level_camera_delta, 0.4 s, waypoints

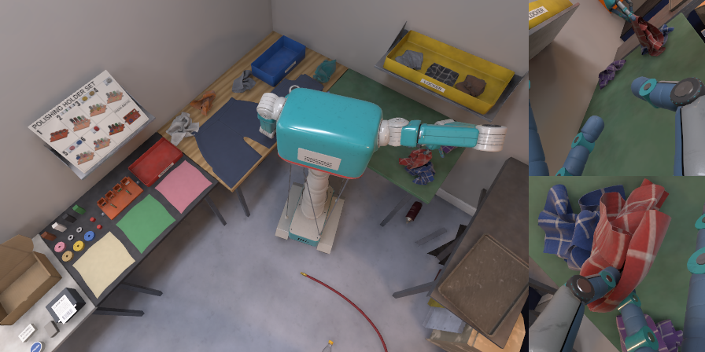R 748 1383 813, 0 100 0, 42 0 91, 0, tips 0 -6 125, 82 0 119, 0 7 128, -85 0 118. L 263 1347 1130, 88 1 -48, -48 -1 -88, 36, tips 0 24 123, 94 0 110, 0 -25 123, -93 0 111. Base. Camera 2350, -7 89 45, 100 8 0

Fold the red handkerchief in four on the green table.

R479446515500489500500t500519488i503500498m500470482r499500500 L500500500500500500501t500500500i503500497m500500500r497500497 B500500500
